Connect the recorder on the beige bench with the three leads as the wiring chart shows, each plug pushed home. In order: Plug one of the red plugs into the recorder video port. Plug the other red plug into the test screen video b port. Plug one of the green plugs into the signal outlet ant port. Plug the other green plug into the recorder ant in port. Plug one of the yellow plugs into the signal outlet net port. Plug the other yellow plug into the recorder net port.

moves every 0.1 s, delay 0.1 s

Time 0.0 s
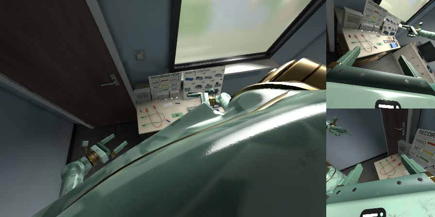C561 R544656349403525505506502600110e581597292 L438649287558540571581460457110e429602183

hold
R497497501503498498500 L497500492
R493493504507495494500 L493500480
R489488507511491490500 L488500467
R486483510514488487500 L484500457
R484481512517486485500 L483500452
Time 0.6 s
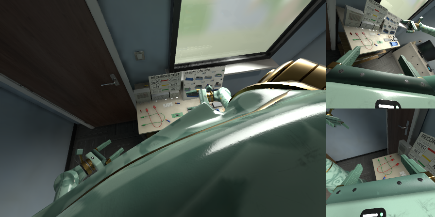C561 R540652351407536499495490599110e582597290 L434649276557540571581460457110e427600177

R482480514519485484500 L482500450e500483467
R482479515519485484500 L483500453e501484472
R483479515520485484500 L485500457e500485476
R483480515519485484500 L488500468
R483478517519485484500e498495517 L492500478
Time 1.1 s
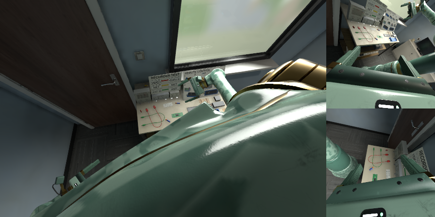C561 R531642359424565493459462583110e585594293 L425649251557540571581460457110e427591160

R483479517519485484500e495495518 L496500488
R483479517519485483500e495494520
R483478517520484483500
R484477518520484484500
R484477518519485484500
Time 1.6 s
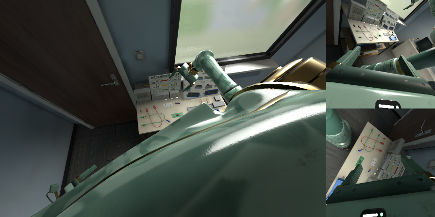C561 R521629369451587502425456549110e583591304 L423649246558540571581460457110e426588157

R483477518519485484500e486493523
R483477518519485484500e483494521
R482476519520485484500e482493521 L500500500
R483476519519485484500e482493520
R484475519519485484500e481494518
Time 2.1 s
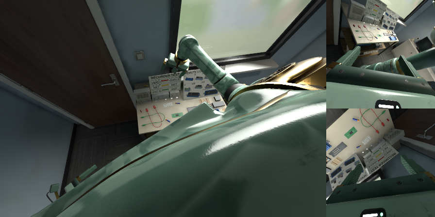C561 R512617380476594526404473509110e576586316 L423649246558540571581460457110e426588157

R485477517518486485500
R486480514515488487500
R490485511511491491500
R494490507507495495500
R497495504504497497500
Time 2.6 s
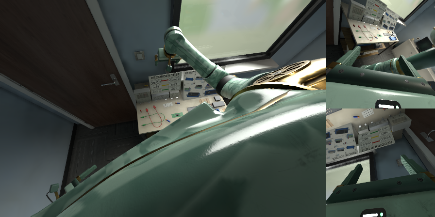C561 R505606388490588547401498483110e567583324 L423649246558540571581460457110e426588157

R499498501
hold
hold
hold
R500501500 L500501500
R500503500 L500503500e497501499
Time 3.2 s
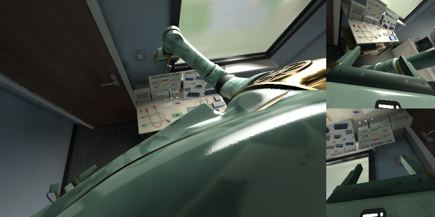C561 R504605389491587549402500481110e566582325 L423649246558540571581460457110e426588157

R500507500e500508499 L500506500e494503498
R500510500e500511499 L500509500e493505498
R500512500e500514500 L500513499e493509498
R500515500e500517500 L500516499e494512498
R500518499e500520500 L500518500e494516499
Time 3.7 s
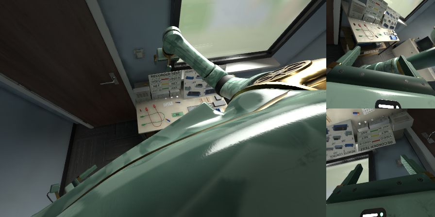C561 R504605389491587549402500481110e566582325 L423649246558540571581460457110e424586156

R500521499e500521499 L500521500e495518500
R500524500e501522498 L500524500e496519501
R500525500e501522498 L500525500e497520502
R501523500e501521499 L500522500e497519501
R501520500e500520500 L500520499e497518499
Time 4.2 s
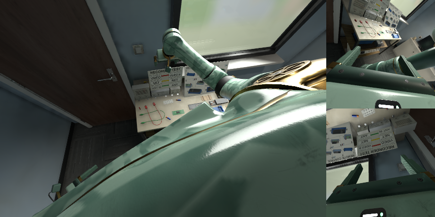C561 R504607389491587549402500481110e566582324 L423651246558540571581460457110e421585157

R500520500e500521500 L500520499e497518499
R500520500e500521500 L500521500e498519500
R500519500e500520500 L500519500e498518499
R500519500e500520500 L500519500e498518499
R500521499e500521499 L500521500e498519500
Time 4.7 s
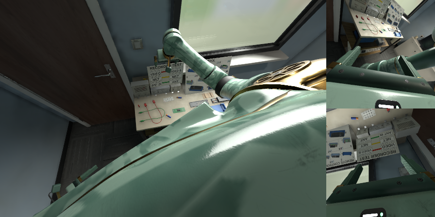C561 R504607389491587549402500481110e566582324 L424651246558540571581460457110e420584156

R500520499e500521500 L500519500e498518500
R500518500e500520500 L500518500e497517499
R500519500e500520500 L500520500e498518500
R500520500e500520500 L500520500e499519500
R501520500e500520500 L501519500e498518499
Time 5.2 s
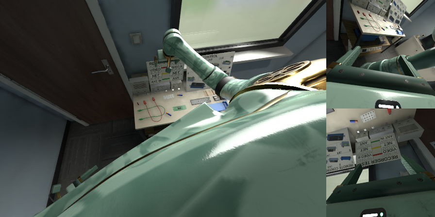C561 R505607388491587549402500481110e566583323 L424651246558540571581460457110e419583156

R501519500e500520500 L501519499e498518499
R500519500e500520501 L500519499e498518499
R500520500e500521500 L499520500e498519500
R500521500e500521500 L500521500e498520500
R500520500e500521501 L500520500e498519500
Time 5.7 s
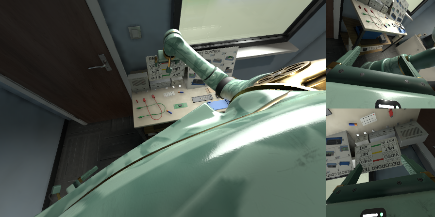C561 R505607388491587549402500481110e567583323 L424651245558540571581460457110e418583155

R500520500e500521500 L500520500e498519500
R500520499e500521500 L500520500e498518500
R500519499e500520501 L500519500e498518500
R500520500e501521501 L501520500e499519500
R500520500e500521501 L501520499e498519500
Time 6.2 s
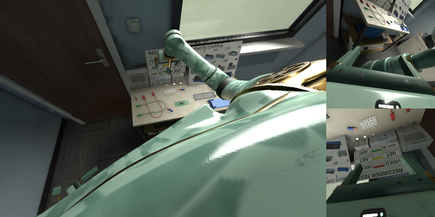C561 R506607387491587549402500481110e567583322 L425651244558540571581460457110e418582155

R500521500e500521501 L500520500e498519500
R500521500e500521501 L499521500e498519501
R500520500e500521500 L500520500e498518501
R501518500e500520501 L500518500e498517500
R500518500e500520502 L500518500e498517499
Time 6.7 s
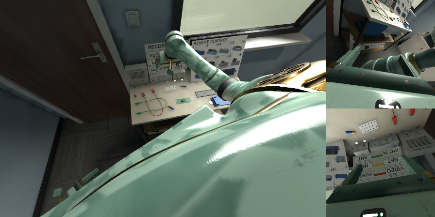C561 R507607385491587549402500481110e569584321 L426651242558540571581460457110e418581154

R500520500e500521502 L500520499e498518500
R500521500e500522501 L500521499e498519501
R500520500e500521501 L500520500e498518501
R500520499e501520501 L500520500e498518501
R500519499e501520502 L500519500e498518501
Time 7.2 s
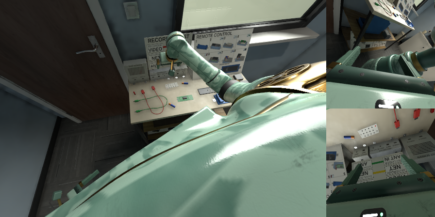C561 R508607383491587549402500481110e570584320 L427651240558540571581460457110e418580152

R500519500e500521502 L500519500e498518501
R501520500e500521502 L500520500e497517501
R501518500e501520502 L500518500e496516500
R500515500e500519504 L501515500e496514499
R500510500e500516504 L500511500e496511498
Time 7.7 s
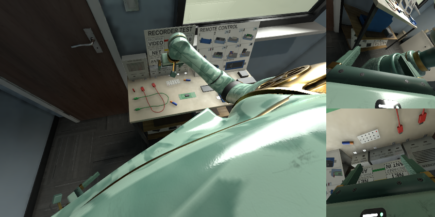C561 R510606381491587549402500481110e572584318 L429650238558540571581460457110e418578150

R500508500e500510503 L500509500e497508499
R500505500e501505501 L500505500e498504500
hold
hold
hold
hold
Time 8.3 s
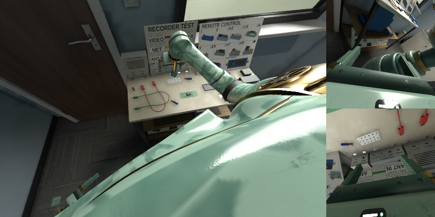C561 R511605380491587549402500481110e573584319 L429649237558540571581460457110e417577148

R492509499500498500460
R483519499499496500460
R476527499498495499460
R470533499497493499463
R467536499497492499500
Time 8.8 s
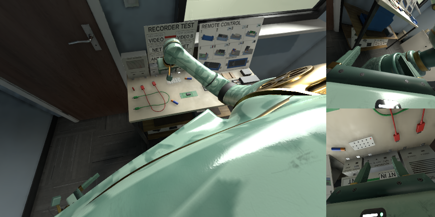C561 R502614379489588546403500475048e569587318 L430649237558540571581460457110e417577148

R468536498498492499500
R472531498499494500500
R476527498499496500500
R483519499499497500500
R489513499
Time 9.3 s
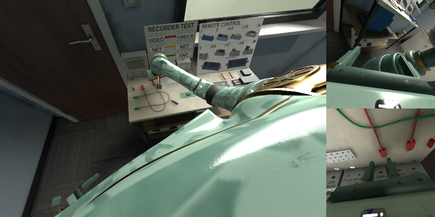C561 R487632378485590541407501464035e557590318 L430649237558540571581460457110e417577148

R495506500
R499501500
hold
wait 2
R500502500500499500500
R500504500
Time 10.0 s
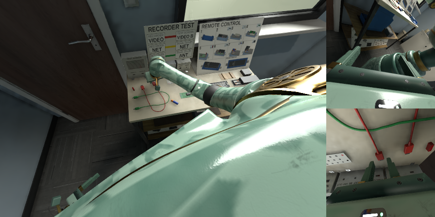C561 R485634378485590541407501464035e554590317 L430649237558540571581460457110e417577148

R500504500500499500500
R500504500500498500500
R501505500
R500505500500499500500
R500504499
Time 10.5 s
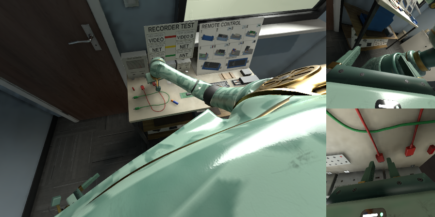C561 R485637379484590540408501461035e555590317 L430649237558540571581460457110e417577149

R500504499500498500500
R500504500
R500504500
R500504500
R500504500
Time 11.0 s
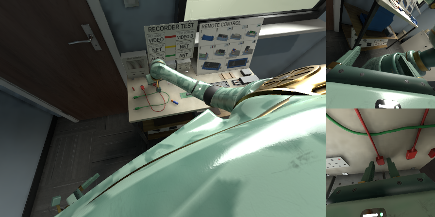C561 R485639379483590540409501459035e555590317 L430649237558540571581460457110e417577148

R500504500
R500503500
R501503500
R500500500
hold
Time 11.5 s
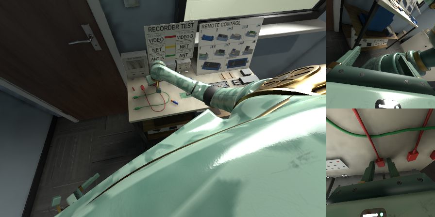C561 R485641379483590540409501459035e554591317 L430649237558540571581460457110e417578149

hold
hold
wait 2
R501500500500500500465
hold
hold
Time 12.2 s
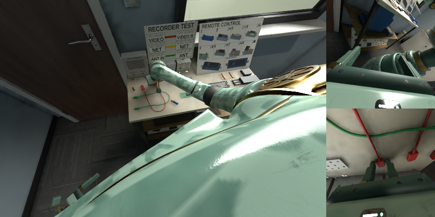C561 R485641379483590540409501459021e555591317 L430649237558540571581460457110e417578149

hold
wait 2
R501487502500501500500
R502475505500503500500
R503475510500508500500
R504481514500513500500
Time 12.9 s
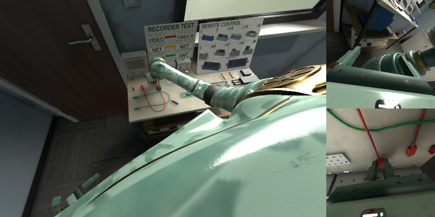C561 R485635380484590540408501461020e555590318 L430649237558540571581460457110e417577148

R503492519500514500500
R501501522501512500500
R499507518500507500500
R498507513
R499504507
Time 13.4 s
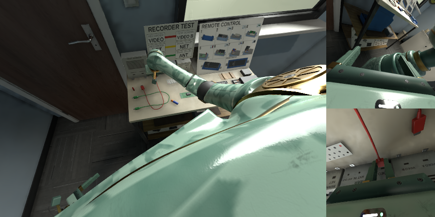C561 R486632389493590543402501481020e547587321 L430649237558540571581460457110e417577148

R500501502501500500500
hold
hold
hold
R500500501
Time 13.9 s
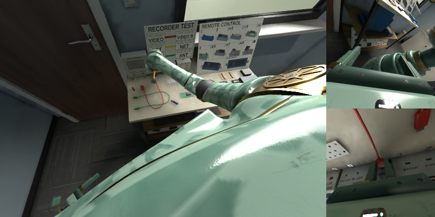C561 R486633391493590543402501482020e546587322 L430649237558540571581460457110e417577149

R500499502
R499498503
R499499504
R499500505
R500500505
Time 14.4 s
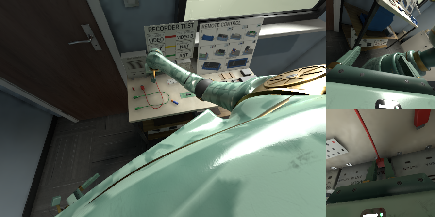C561 R486633393493590543402501482020e545586322 L430649237558540571581460457110e417577149

R500499505
R499499505
R499499506
R499499508
R499499509
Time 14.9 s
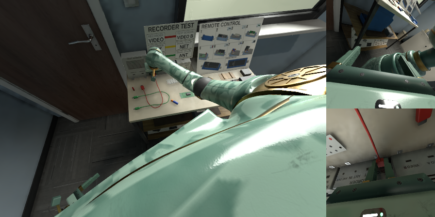C561 R485633395493590542402501482020e543585324 L430649237558540571581460457110e417578149

R498499510
R498499510
R498499511
R498499512
R500501502501500500500
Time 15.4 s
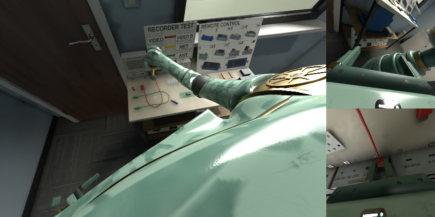C561 R485633397493591541402501481020e541583326 L429649237558540571581460457110e417578150

R500500501
hold
hold
hold
hold
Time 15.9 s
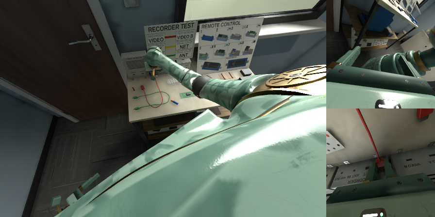C561 R485633396493591542402501481020e542584324 L430649237558540571581460457110e417578149

R500499500502500501500
R500499499
R500499498
hold
hold
R500499499
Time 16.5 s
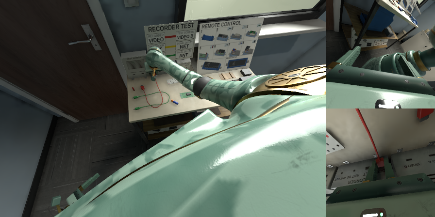C561 R485633396493590543402501481020e543584323 L430649237558540571581460457110e417577148

hold
hold
hold
R500499500
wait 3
R500499500500500500511
hold
hold
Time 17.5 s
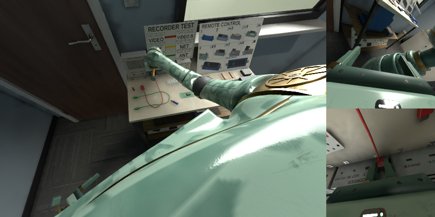C561 R485633396493590543402501481025e543584324 L430649237558540571581460457110e417577148

R501500499
R501498498
R501488493
R499481485500499500500
R488486474500495500500
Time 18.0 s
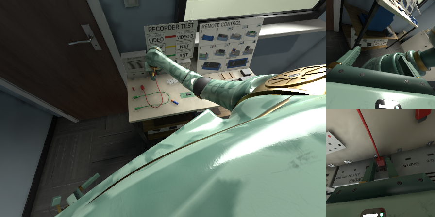C561 R485631394492590543402501481031e544585323 L430649237558540571581460457110e417577148

R477493466500490500500
R470501463500488500500
R469508464501488500504
R474513469500491500500
R480515477500494500500
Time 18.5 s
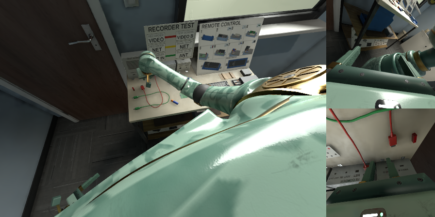C561 R473629377485590542406501465035e542590317 L430649237558540571581460457110e417578149

R486514484500496500500
R493510491500498500500
R497505496
hold
hold
